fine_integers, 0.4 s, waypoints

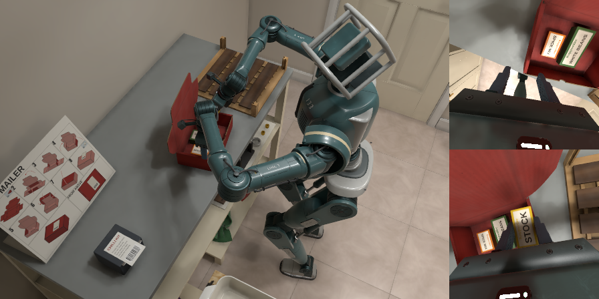R 511 -26 124, 53 -4 -85, -8 -100 0, 39. L 445 197 144, -1 2 -100, 3 -100 -2, 55. Base. Camera 97 1081 1365, 19 -58 -79, -95 -30 0
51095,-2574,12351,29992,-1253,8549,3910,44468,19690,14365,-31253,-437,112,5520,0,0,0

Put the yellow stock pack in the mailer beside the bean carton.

51379,-207,12384,30347,581,8769,3095,44468,19700,14361,-31259,-438,114,5520,0,-6,3
